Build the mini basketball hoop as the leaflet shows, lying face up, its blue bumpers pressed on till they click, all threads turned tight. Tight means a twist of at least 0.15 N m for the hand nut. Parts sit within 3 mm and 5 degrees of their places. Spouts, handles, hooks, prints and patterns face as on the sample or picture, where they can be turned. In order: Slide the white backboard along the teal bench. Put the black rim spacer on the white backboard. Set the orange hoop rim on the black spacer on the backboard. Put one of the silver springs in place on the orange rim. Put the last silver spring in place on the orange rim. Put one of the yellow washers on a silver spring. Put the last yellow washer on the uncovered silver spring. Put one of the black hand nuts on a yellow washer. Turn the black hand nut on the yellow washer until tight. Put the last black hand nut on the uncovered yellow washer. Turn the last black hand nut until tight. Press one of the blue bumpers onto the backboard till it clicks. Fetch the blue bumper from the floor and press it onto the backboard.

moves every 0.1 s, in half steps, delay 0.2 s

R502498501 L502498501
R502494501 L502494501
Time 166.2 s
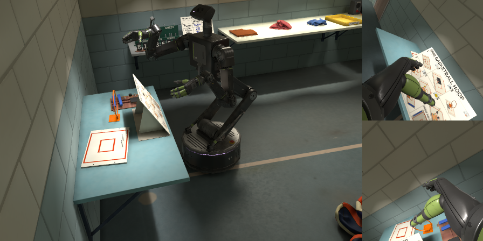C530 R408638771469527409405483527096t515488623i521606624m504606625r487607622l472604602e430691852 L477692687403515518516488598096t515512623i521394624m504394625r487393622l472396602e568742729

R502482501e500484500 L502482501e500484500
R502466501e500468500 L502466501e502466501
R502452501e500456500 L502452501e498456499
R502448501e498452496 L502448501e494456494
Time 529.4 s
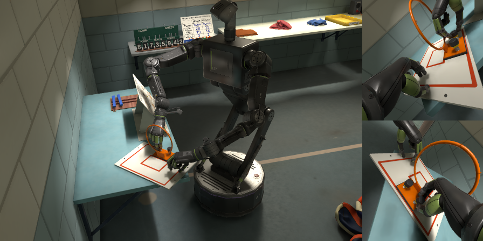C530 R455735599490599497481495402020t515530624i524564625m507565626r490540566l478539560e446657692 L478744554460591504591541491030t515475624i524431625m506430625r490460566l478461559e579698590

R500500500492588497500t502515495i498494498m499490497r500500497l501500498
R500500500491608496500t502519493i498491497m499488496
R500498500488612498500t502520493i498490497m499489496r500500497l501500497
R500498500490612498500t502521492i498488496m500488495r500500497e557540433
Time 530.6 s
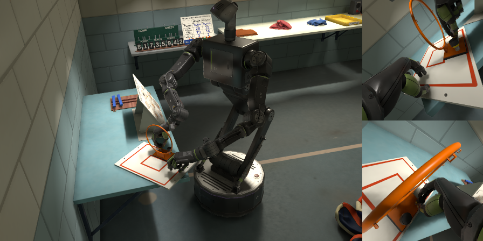C530 R456735599491600497404492526015t514533623i524562625m506563625r490540558l478540553e470675668 L478744554460591504591541491029t516475624i524431625m506430625r490460566l478461559e579698590

R498496502500500500500t501505499i500498499m500497499r500500501l500499500
R499496504504460503500t500499500i500502500m500501500l500500501
R501496506508416503500t500497500i500504500m501504500e433482559 Lt497513502
R501498506509394504500t500496499i500505500m500505500
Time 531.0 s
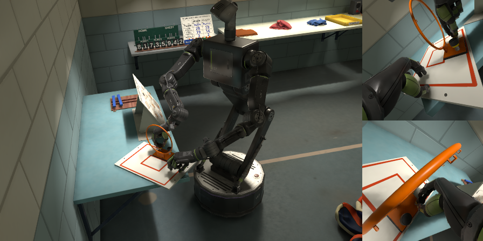C530 R456735599491600497402491516018t514531624i524563625m506564625r490540558l478540553e468675670 L478744554460591504591541491029t516475624i524431625m506430625r490460566l478461559e579698590

R499500504509390504500e430468575 Lt497514502
R500500500509388504500t500498500
R500500500510388502500t501498501i500501500r500500502l501499502e448456566
R502500500510390502500r500498503l501498503
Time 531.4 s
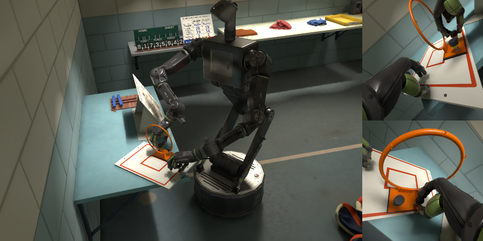C530 R455734599490599497421490440026t514527623i524567625m506568625r490540559l478540554e453668685 L478744554460591504591541491029t515475624i524431625m506430625r490460566l478461559e579698590

R502498502510398502500t501503501i499496500m500496500r500500507l501499506
R500498500504432501500m500495500
R500496498500470500500t501504500i500496500
R502500500500490500500t500504500i500502500m500495500 Lt499514501
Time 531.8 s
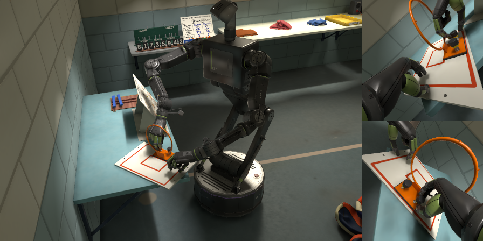C530 R455735599490599497474495404025t515527624i524567625m506567625r490539564l479539558e447661692 L478744554460591504591541491029t514475624i524431625m506430625r490460566l478461559e579698590

R502500500500500500500t500504500i500502500m501500500
R502500500496538497500t500501500m500501500e508534501
R502500500492582497500t501507498i499494499m500495498r500500499l500500499
R500498498491606496500t502517494i499489497m499489496r500500497l500500497
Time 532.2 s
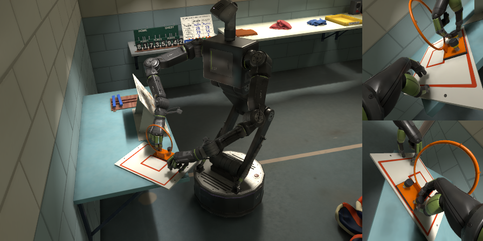C530 R455735599490599497471494404021t515531625i524567625m507565626r490540566l479539560e447661693 L478744554460591504591541491030t515475624i524431625m506430625r490460566l478461559e579698590

R500496498489612496500t503525490i498485496m499486494e547548443
R502496498488612498500i498487496m499488495r500500497l501500497
R500496500490612498500t504525490i498487496m499488495r500500497l501501497e565532422
R498496500490612498500t505522492i498489497m500489496e570518417 Lt499514501
